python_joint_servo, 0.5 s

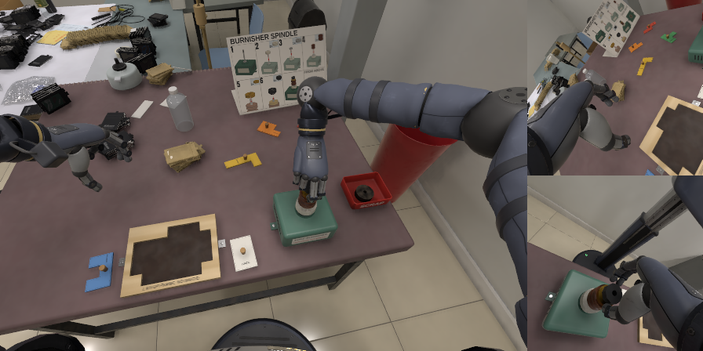R joints 87 20 -106 73 121 -96 -132, 474 -109 200, 0 2 -100, -100 -4 0, 42, tips 15 18 124, 24 75 125, 6 75 125, -10 40 66, -22 39 60. L joints 101 92 -99 133 74 -58 29, 420 319 322, 0 0 -100, -95 30 0, 64, tips 15 -7 125, 24 -86 126, 6 -86 125, -10 -40 66, -22 -39 60. Torso joints 795. Base. Head 2 53. Camera 124 2 713, 60 2 -80, 3 -100 0
right.servo_j([1.516, 0.347, -1.856, 1.277, 2.114, -1.682, -2.303])
right.gripper.move(0.042)
right.move_thumb(0.015, 0.018, 0.124)
right.move_index(0.024, 0.075, 0.125)
right.move_middle(0.006, 0.075, 0.125)
right.move_ring(-0.010, 0.040, 0.066)
right.move_little(-0.022, 0.039, 0.060)
left.servo_j([1.762, 1.604, -1.733, 2.326, 1.296, -1.010, 0.502])
left.gripper.move(0.064)
left.move_thumb(0.015, -0.007, 0.125)
left.move_index(0.024, -0.086, 0.126)
left.move_middle(0.006, -0.086, 0.125)
left.move_ring(-0.010, -0.040, 0.066)
left.move_little(-0.022, -0.039, 0.060)
torso.move(0.795)
base.move(0.000, 0.000, 0.000)
head.move(0.027, 0.931)

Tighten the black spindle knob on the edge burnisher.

right.servo_j([1.590, 0.206, -1.971, 1.413, 1.797, -1.816, -2.926])
right.gripper.move(0.033)
right.move_thumb(0.015, 0.022, 0.124)
right.move_index(0.024, 0.072, 0.125)
right.move_middle(0.006, 0.072, 0.125)
right.move_ring(-0.010, 0.041, 0.067)
right.move_little(-0.021, 0.039, 0.059)
left.servo_j([1.759, 1.603, -1.736, 2.326, 1.292, -1.007, 0.503])
left.move_index(0.024, -0.087, 0.125)
left.move_middle(0.006, -0.087, 0.125)
left.move_little(-0.021, -0.039, 0.059)
torso.move(0.797)
head.move(0.026, 0.929)
